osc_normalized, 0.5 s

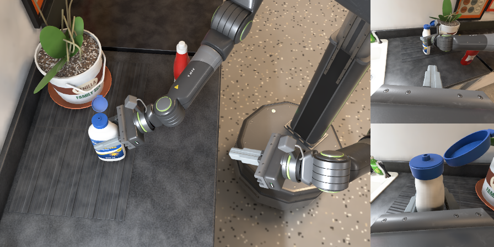R 814 -208 123, 81 -46 -36, -49 -87 0, 48. L 623 101 253, 35 -82 -46, -92 -40 0, 0. Camera 953 305 1037, -33 -37 -87, -76 65 0

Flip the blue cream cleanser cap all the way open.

[0.007, -0.008, -0.014, 0.000, 0.000, 0.000, 0.84, -0.003, 0.001, 0.001, 0.000, 0.000, 0.000, 1.00]
